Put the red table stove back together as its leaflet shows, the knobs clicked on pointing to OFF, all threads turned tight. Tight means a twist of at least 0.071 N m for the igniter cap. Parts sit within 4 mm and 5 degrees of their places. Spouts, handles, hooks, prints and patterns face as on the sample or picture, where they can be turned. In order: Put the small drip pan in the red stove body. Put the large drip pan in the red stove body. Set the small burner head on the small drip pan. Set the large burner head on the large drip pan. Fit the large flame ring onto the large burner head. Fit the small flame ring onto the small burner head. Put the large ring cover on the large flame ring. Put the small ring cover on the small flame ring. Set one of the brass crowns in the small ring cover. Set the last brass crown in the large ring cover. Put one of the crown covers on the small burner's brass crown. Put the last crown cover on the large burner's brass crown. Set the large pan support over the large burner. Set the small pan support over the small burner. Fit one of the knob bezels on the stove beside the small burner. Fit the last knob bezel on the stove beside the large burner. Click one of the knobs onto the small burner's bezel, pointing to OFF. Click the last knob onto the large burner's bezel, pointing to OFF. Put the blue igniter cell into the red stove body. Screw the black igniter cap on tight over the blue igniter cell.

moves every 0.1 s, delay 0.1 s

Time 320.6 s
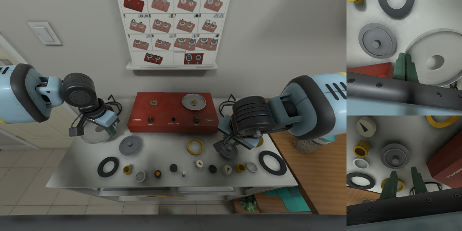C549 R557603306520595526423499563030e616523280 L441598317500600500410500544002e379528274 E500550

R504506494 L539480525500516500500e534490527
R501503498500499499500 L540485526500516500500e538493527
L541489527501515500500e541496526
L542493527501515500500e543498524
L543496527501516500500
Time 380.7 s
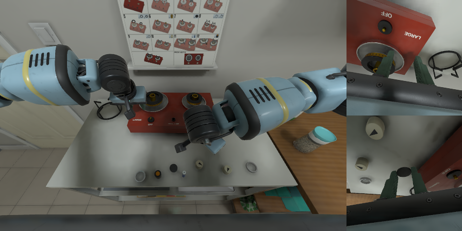C549 R535601309534590527436501577029e588530296 L459590336497594535400500491043e393532286 E500550

R493480543501482500500e503486497 L509515453499496500500e497505499
R493481544500482500500e503487497 L516515455500496500500e506504505
R493482544500482500500e502490498 L521515457500496500500e517506511
R493483544500482500500 L527515459499497500500e524509515
R493484544501482500500 L530514463499497500500e532510517
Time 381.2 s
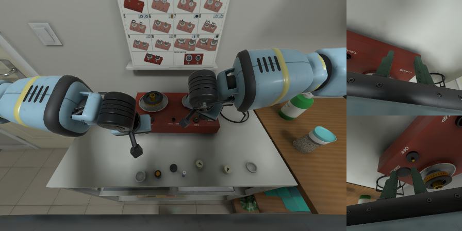C549 R531591332522590537414501551029e590523295 L467598312495594535401501484043e393535286 E500550

R492485544501482500500 L533514464499496500500e540510519
R492487543500482500500 L536514467500496500500
R493491541500483500500 L538514469500496500500
R494497534500486500500 L538512473500496499500
R495505522500490499500 L535511476499497499500e546513507
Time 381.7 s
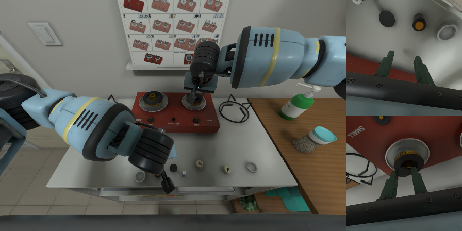C549 R527584356509590542402500521029e587522295 L487606293492594534403500477043e416542296 E500550

R497507511501494500500 L529510481499497500500e539510504
R498504504501497500500 L520509488500498500500e528509501
R500501500 L512507494e515506500
hold
hold
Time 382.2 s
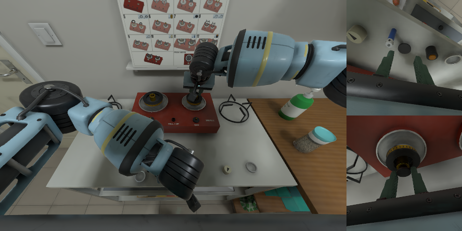C549 R525586360506590543401501513029e585525296 L499611286491594533404500473043e434548298 E500550

hold
hold
hold
R500502500
R501503500500500501500
R501505500
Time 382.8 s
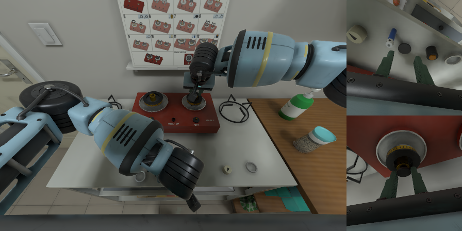C549 R526587360506590543401500513029e586525296 L499611287491594533404501473043e434548298 E500550

R500505500
R500505499
R500504500
R500503500
hold
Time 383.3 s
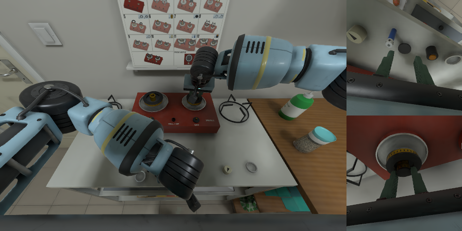C549 R526589360505590544401500513029e586526296 L499611287491594533404501473043e434548298 E500550

hold
R500502500499500500510 L500504500
L501508501500499501500
L501510501
R500499500 L501510500
R500495500 L500510500
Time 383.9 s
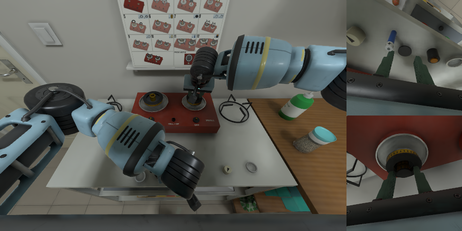C549 R526589360505590543401500513039e586527296 L499614287490594533404500472043e435550298 E500550

R500491500 L500508500
R500489500 L500506500
R500489500 L500504500
R500493500
hold
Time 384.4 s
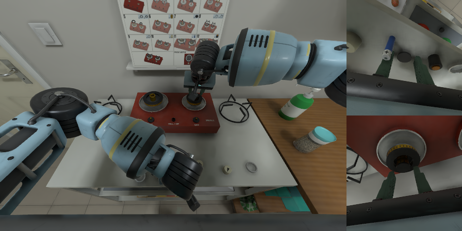C549 R526584360505590543401500513039e586524296 L499618287490594533404500472043e435552298 E500550

R500500500
hold
R501499500500500500482 L500500500500500500479
R505498499500499500500
R511497497499499500500
R519498495498498500500
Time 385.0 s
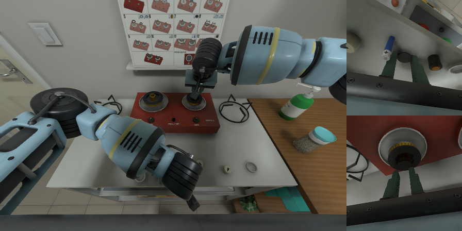C549 R527584360505590543401500512021e587524296 L499618287490594533404500472029e435552298 E500550

R526501493497496500500
R534504491497496501500
R540506489496495501500 L500499500
R544508488495494500500 L500494501
R546510488495494500500e535503478 L499488503
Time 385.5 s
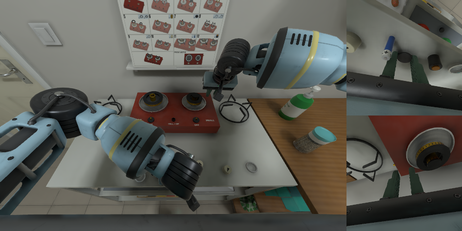C549 R545585355501593538400499504021e602525290 L499617287490594533404500472028e435552298 E500550

R546511488495494500500 L497483510500501500500
R547511488495494500500 L494479518500502500500
R547512487495494499500 L491477527500503500500e480478500
R546514487495495499500 L488477535500504501500e476477499
R541514489496495499500 L487477540500504501500e473480498
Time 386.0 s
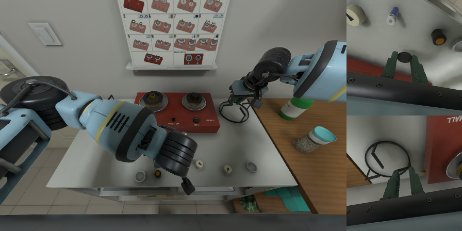C549 R573592348497596528400500492021e623529275 L495605299491594534403499477028e426542298 E500550

R535514491496495500500 L486478543500504500500e474483496
R525512493497497500500 L486478544501504500500e476485495
R516510496498498499500 L485480544501505500500e481488495
R507506498 L485482545500505500500e482490495
R502502499 L485482545500504500500e487492496
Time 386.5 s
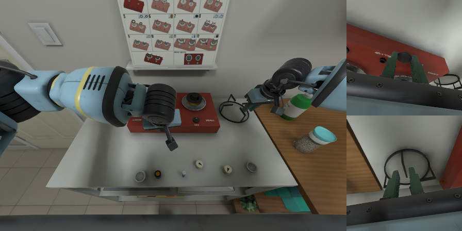C550 R585598344496597523401500486021e628532269 L486594323495594534401499485028e413534295 E500550

L485483546501504500500e489491496
L485485546501505500500
L485485547501505500500
L484490546500504501500
L485493543500504501500
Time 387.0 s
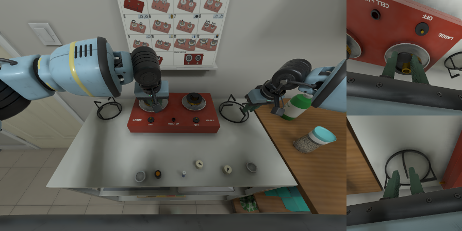C549 R585598344497597524401500486021e629532269 L479586345497594534400500493028e410532294 E500550

L488497538501504500500
L492503527501503500500e504502501
L495507515e505502502
L498506506500501500500e502502501
hold
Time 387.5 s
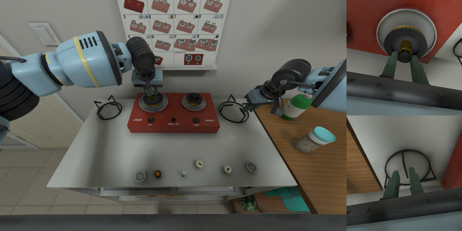C549 R585598344497597524401500486021e628532269 L473587361499594535400499498028e413534295 E500550

hold
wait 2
L500501499
L500503498500501499500
L500504498
L500504500
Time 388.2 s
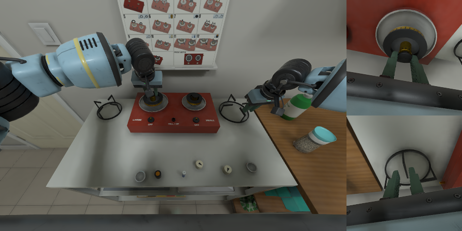C549 R585598344497597524401500486021e628532269 L473588360500594535400500499028e412534295 E500550

L500504500
L500504500
hold
L500501500
hold
hold
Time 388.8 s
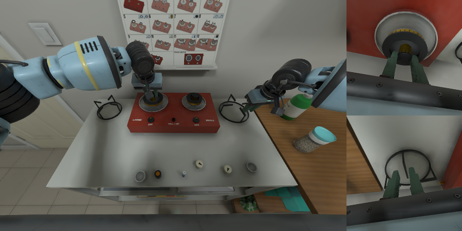C549 R585598344497597524401500486021e628532269 L473589360500594535400500499028e412535295 E500550

R500506500 L500501500500500500510
R499512499500500501500
R499514499
R499514499 L500499500
R500514499 L500495500
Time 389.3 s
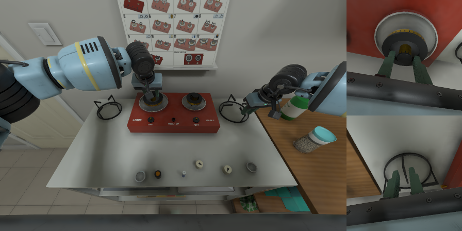C549 R585603344496597523401499486021e628534269 L473590360500594535400500499038e412535295 E500550

R500511500 L500490500
R500508500 L500488500
R500505500 L500489500
hold
R500500501 L500498500
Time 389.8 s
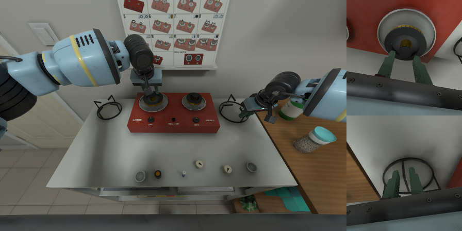C549 R585608344496597523401499486021e628536269 L473585360500594535400501499038e412533295 E500550

hold
R500500500
R500500500501500500479 L499500500500500500482
L494498499
R500500500500500500500 L488496498500501500500
L479497497
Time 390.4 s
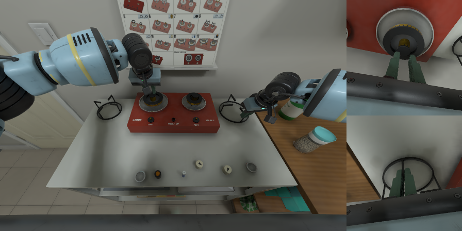C549 R585608344496597524401499486005e628536269 L471584360500594535400500499020e411533294 E500550

L471501495500502500500e473498489
L461504494500503500500
R500499499 L455505492500503500500
R500493500 L451508491499503500500
R500486500 L450509491499504500500
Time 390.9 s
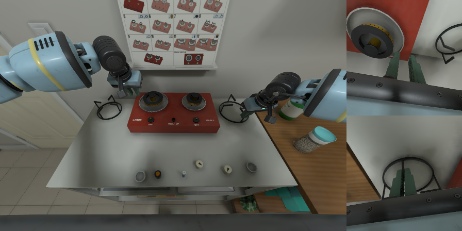C549 R585607344496597523401499486005e628536269 L449586356502594535400501505020e391534285 E500550

R499475501 L449510491500504500500e465503474
R498468498 L450510491500504500500
R491465488501498500500 L450511491500504500500
R482468475501496500500 L450514491500503500500
R473471468501494500500 L454513492500503500500
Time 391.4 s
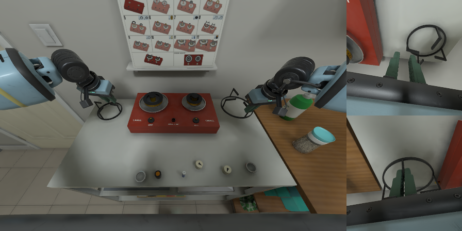C550 R582594340496597523401499484005e629532267 L424592351505594534401501512020e376538272 E500550

R468476465501492500500 L460513493500503501500
R464480465500492500500e500488497 L471512495500502501500
R461482467500492501500 L482510497500501500500e493501491
R458483471500492501500 L492506499
R454483475501492501500 L497501500500500500500
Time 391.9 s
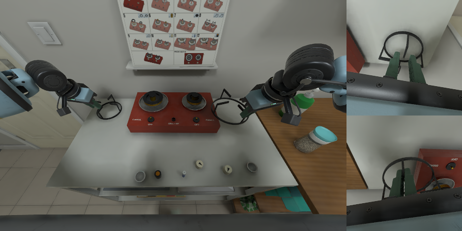C549 R561580320492597523405499469005e629524266 L407597348506594535401501516020e368539261 E500550

R451486480500492500500
R449487486500492500500e472484527 L500500500
R448488493501492501500e467484528
R447489499501492501500e462486529
R448493507501493501500e458491529
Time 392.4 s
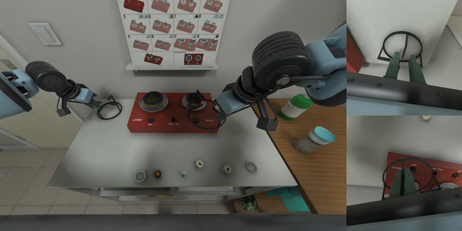C549 R536575313489597521410500456005e617518278 L407598348506594534401500516020e368540262 E500550

R448495514501492501500e456494527
R450497520501492501500e455497524
R453499525501492501500
R456501530501493501500
R459504534501493500500
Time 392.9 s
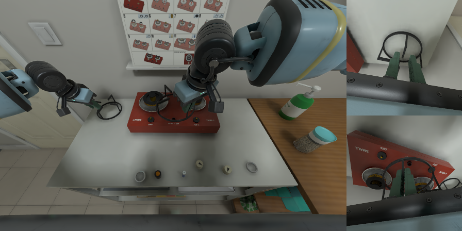C549 R506573325485597519418499442005e587516294 L407597348506594534401500516020e368540262 E500550

R463508537502492500500
R467511539502492501500
R473516536501493501500
R479520531501494500500
R487520522502495500500
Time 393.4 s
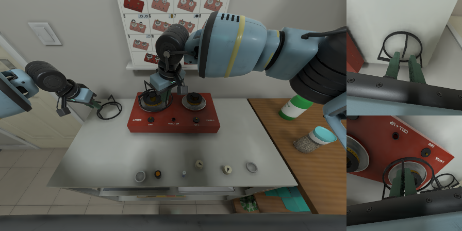C549 R490580342483597516427499432005e569523299 L407597348506594534401500516020e368540261 E500550

R494517512502497501500
R500510505
hold
hold
hold
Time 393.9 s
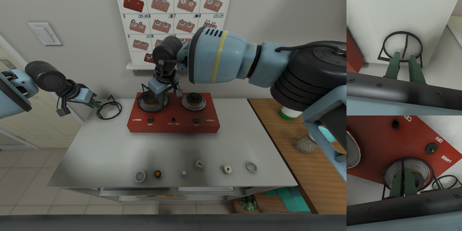C549 R487586347483597517429500429005e563529300 L407597348506594534401500516020e368540261 E500550

R500499500
R500501501
R500502503
R500503502501499501500
R500503500
R500504500
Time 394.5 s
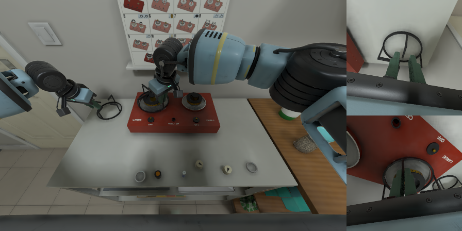C549 R487587347482597517430500429005e563529300 L407598348506594534401501516020e368540261 E500550

R500504500
R499504500
R500503500
R500503500
R500503500e498499501
